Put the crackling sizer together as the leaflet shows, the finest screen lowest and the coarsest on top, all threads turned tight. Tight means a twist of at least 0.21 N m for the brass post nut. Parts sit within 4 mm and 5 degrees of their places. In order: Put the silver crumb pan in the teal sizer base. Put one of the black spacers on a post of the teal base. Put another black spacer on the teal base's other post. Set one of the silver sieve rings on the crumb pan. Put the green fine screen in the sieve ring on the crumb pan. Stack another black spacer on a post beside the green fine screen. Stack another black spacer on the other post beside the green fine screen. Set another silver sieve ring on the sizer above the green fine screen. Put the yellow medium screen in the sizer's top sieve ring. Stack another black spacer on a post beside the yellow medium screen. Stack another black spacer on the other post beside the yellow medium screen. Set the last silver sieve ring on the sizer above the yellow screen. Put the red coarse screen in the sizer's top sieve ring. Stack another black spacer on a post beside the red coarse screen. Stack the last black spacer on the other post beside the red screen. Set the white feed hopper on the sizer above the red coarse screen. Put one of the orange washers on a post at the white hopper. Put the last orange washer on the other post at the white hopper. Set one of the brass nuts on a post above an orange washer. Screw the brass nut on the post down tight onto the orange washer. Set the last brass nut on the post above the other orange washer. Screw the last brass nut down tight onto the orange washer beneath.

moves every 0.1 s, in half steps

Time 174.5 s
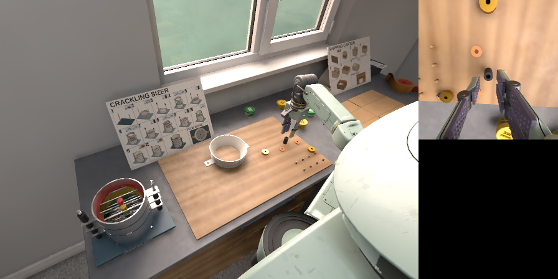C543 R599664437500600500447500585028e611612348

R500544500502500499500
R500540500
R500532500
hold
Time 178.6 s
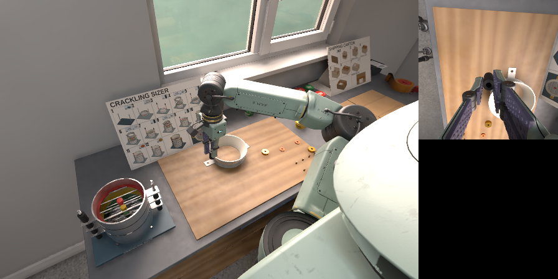C543 R506635378501600501447500585017e592586354

R406470441e426496541
R403468440e419488535
R403466440498502501500e409492535
R406468441e407494529
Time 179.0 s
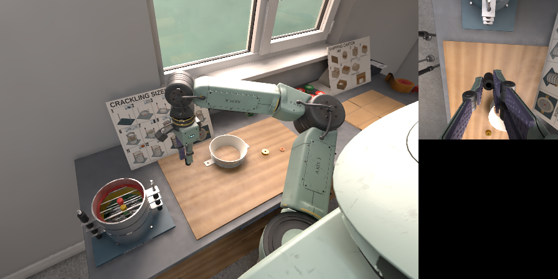C543 R486628366501600500448500585017e574585362

R407470442
R407468442e401486514
R414470445e404500515
R433478457e425498506
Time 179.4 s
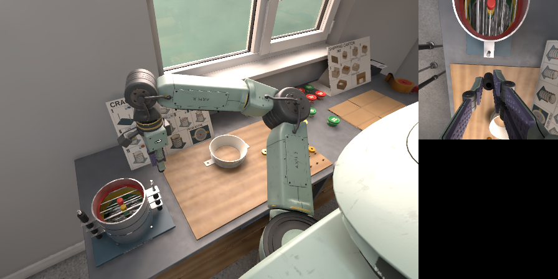C543 R467621354501600500448501585017e553582366

R454486472
R478492487
hold
R500500500
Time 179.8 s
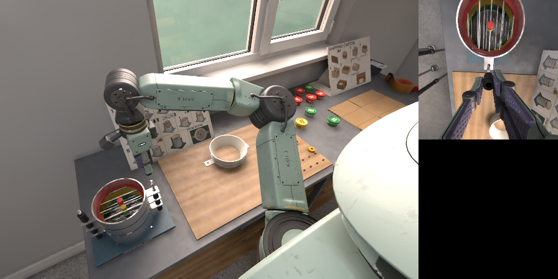C543 R461619350500600500448500586017e547581365

hold
R500504500
R500516500
R500530500503500500500
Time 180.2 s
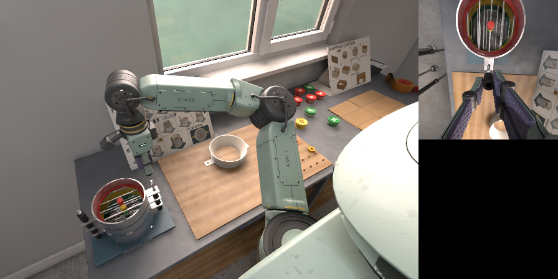C543 R461621350500600500448500585017e547582366

R500536500
R502536499
R500530500
R500526500
